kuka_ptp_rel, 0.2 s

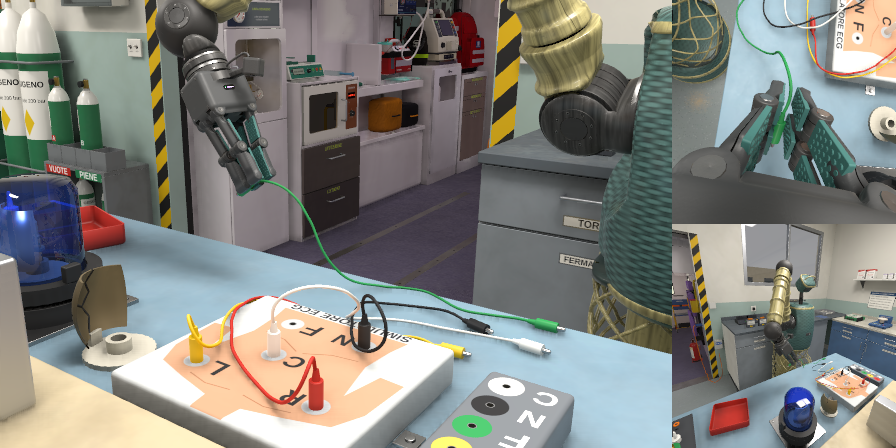R joints 155 16 -37 104 32 -71 39, 598 -512 156, 6 55 -83, 99 -12 0, 11. Torso joints 526. Base. Camera 1273 105 360, -78 -55 -29, -58 82 0

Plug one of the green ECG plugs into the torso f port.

PTP_REL {A1 -0.24, A2 2.14, A3 3.55, A4 -1.08, A5 4.50, A6 -2.80, A7 2.21}
GRIP(0.3)
